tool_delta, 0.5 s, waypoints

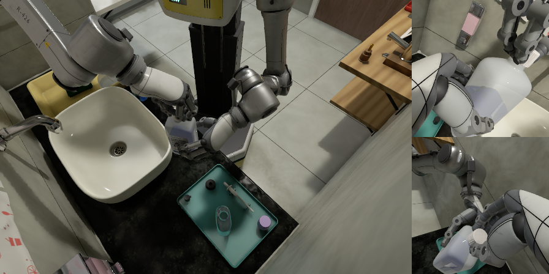R -95 484 369, 0 100 0, 98 0 -17, 20, tips 16 34 133, 27 70 135, 6 70 134, -11 44 64. L -87 592 364, -85 46 24, 27 0 96, 51, tips 13 -16 134, 25 -83 135, 7 -84 135, -11 -84 131. Base. Camera 856, -4 85 52, 100 4 0

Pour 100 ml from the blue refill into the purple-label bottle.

R500500500500501380485t505540480i496478491m500479491r500502497 L500499500500500500485t502460488i499522495m499511498r500505499 B500500500
